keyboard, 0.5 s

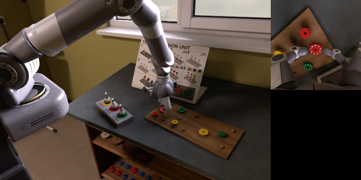R 89 628 836, 0 100 0, -17 0 99, 47, tips 0 -36 158, 30 125 157, 0 34 160, -30 122 159. Camera 1406, -5 51 86, 100 9 0

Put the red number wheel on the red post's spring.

> f8 x1 thumb 0 2 0 middle 0 -1 0
